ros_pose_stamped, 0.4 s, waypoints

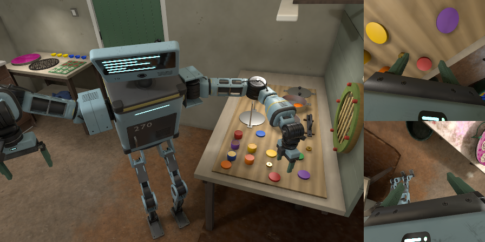R 379 -484 428, 0 0 -100, 0 -100 0, 110. L 508 521 85, 0 0 -100, 98 -18 -1, 76. Base. Camera 1089 -216 973, -76 29 -58, 40 91 -7
right_pose: {position: {x: 0.3786, y: -0.4845, z: 0.4279}, orientation: {x: -1.000, y: 0.000, z: 0.000, w: 0.000}}
right_gripper: {position: 0.1100}
left_pose: {position: {x: 0.5083, y: 0.5208, z: 0.0853}, orientation: {x: -0.769, y: -0.639, z: 0.000, w: 0.003}}
left_gripper: {position: 0.0760}
base: {forward: 0.0000, left: 0.0000, turn_left: 0.000}

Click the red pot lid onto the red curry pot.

right_pose: {position: {x: 0.3787, y: -0.4846, z: 0.4278}, orientation: {x: -1.000, y: 0.000, z: 0.000, w: 0.000}}
left_pose: {position: {x: 0.5095, y: 0.4718, z: 0.0856}, orientation: {x: -0.826, y: -0.563, z: 0.003, w: 0.002}}
base: {forward: -0.0001, left: 0.0000, turn_left: 0.000}
